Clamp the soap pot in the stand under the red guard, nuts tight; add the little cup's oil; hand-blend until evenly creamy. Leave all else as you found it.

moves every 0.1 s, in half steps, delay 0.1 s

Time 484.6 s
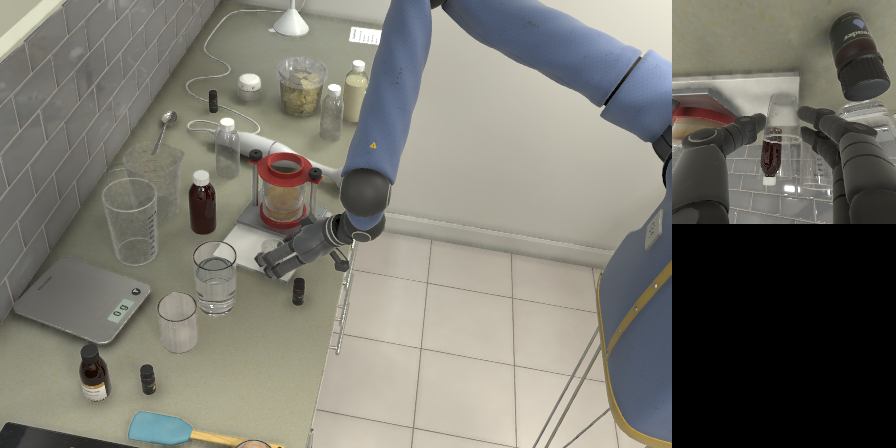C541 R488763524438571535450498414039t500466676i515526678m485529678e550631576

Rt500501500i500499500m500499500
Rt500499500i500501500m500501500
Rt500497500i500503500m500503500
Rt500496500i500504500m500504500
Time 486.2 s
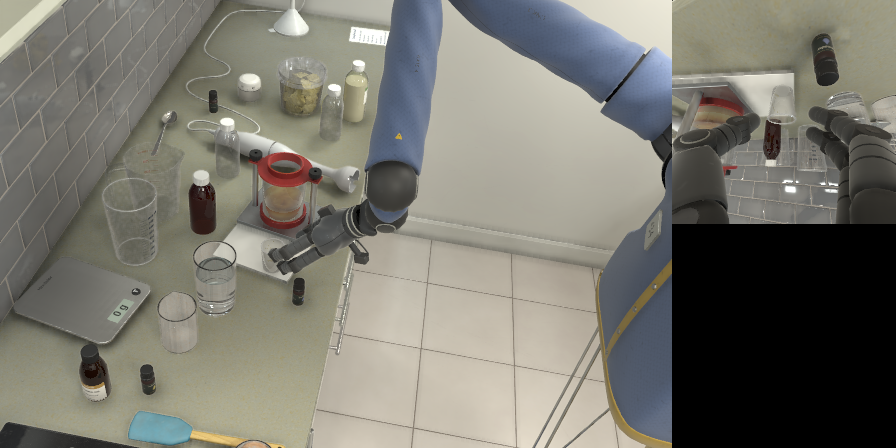C541 R497750519438571534450498413062t500457676i515542678m485542678e551620573

R490414564489496486500e614468632
R487418570487496484500e619478625
R484420572487496484500e619488615
R482430576486496486500e615502605
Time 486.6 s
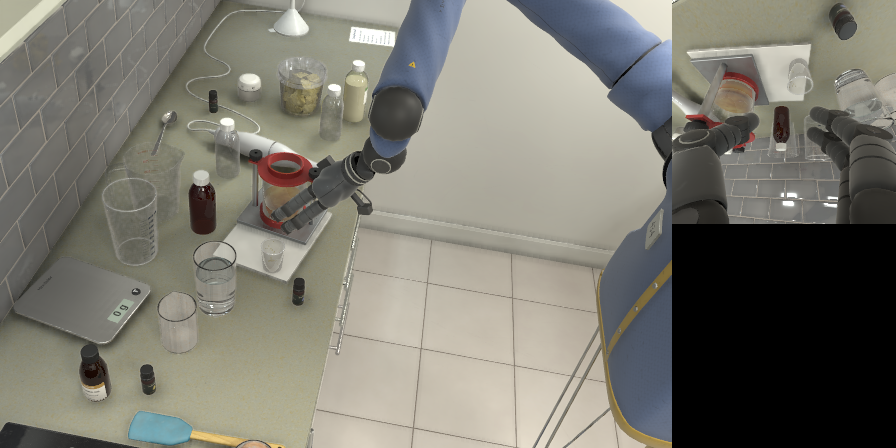C541 R496733531444579527452496412065t500455676i515543678m485543678e572611596

R482454589486494486500e610522599
R479476602486494486500e602534588
R480492609485496484500e587540573
R478496610485496484500e576536559
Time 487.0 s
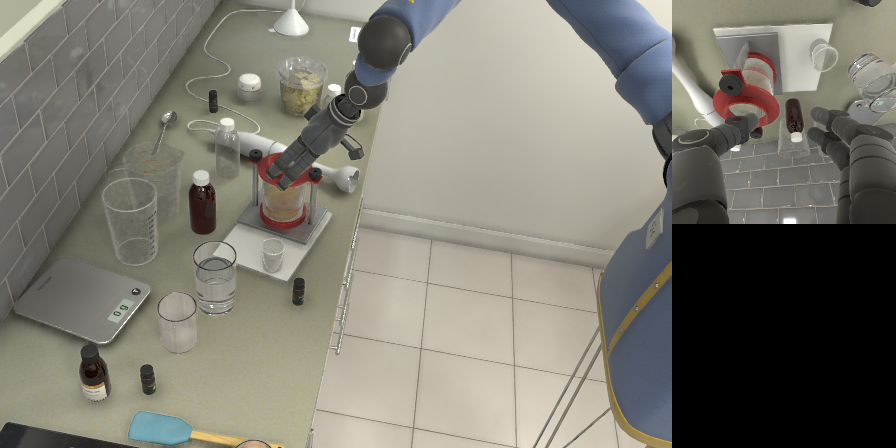C541 R492723549453587517455493411066t500455676i515543678m485544678e594613615

R478496610486496486500e559534545
R479496607487496487500e545530533
R479496607487496487500e533526525
R479500607487496484500e518522516
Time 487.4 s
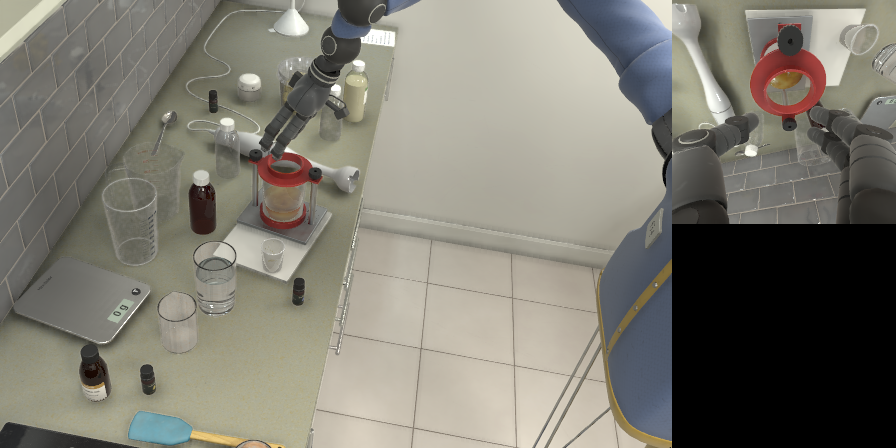C541 R487724573463593506456488411066t500455676i515543678m485544678e607619625

R480508606487496484500e503520507
R479516604489496486500e491520502
R479526604489496486500e479522496
R480530603487496484500e462520487
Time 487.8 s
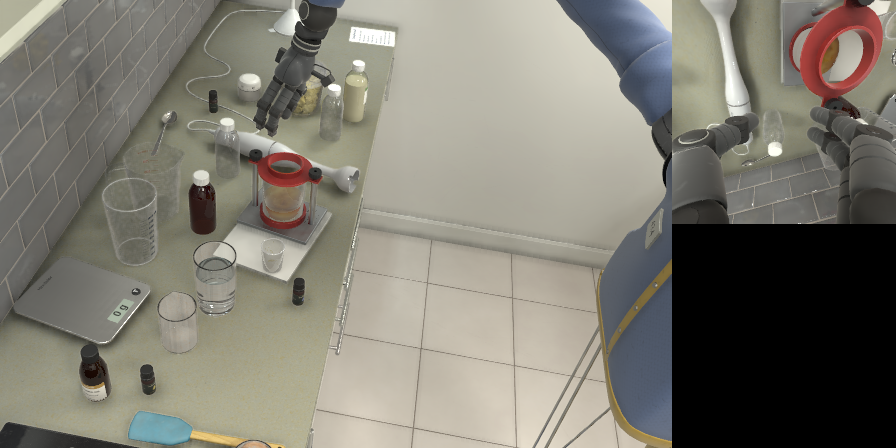C541 R482726596474596495458484411066t500455676i515543678m485544678e609623627

R479532602487496484500e450520479
R479536599489496486500e435524470
R481540595489496486500e420532462
R484542579490496488500
